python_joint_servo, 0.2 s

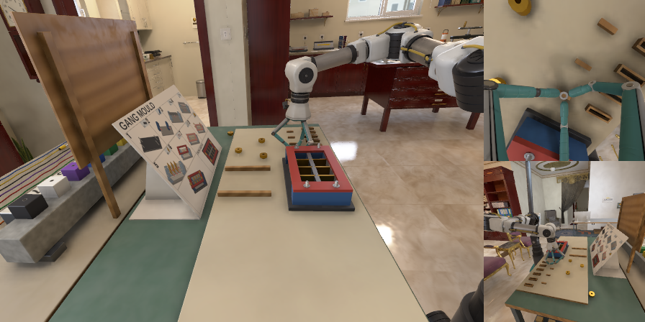R joints 68 109 -71 109 -85 77 13, 339 -545 -1, 4 -1 -100, -98 20 -4, 19, tips 0 -16 167, 14 8 167, -14 8 168. Torso joints 258. Base. Camera 605 230 417, -8 -88 -47, -99 12 -6
arm.servo_j([1.189, 1.896, -1.242, 1.898, -1.490, 1.341, 0.226])
arm.gripper.move(0.019)
arm.move_thumb(0.000, -0.016, 0.167)
arm.move_index(0.014, 0.008, 0.167)
arm.move_middle(-0.014, 0.008, 0.168)
torso.move(0.258)
base.move(0.000, 0.000, 0.000)

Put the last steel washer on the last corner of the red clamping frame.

arm.gripper.move(0.009)
arm.move_thumb(0.000, -0.011, 0.167)
arm.move_index(0.010, 0.005, 0.167)
arm.move_middle(-0.009, 0.006, 0.168)
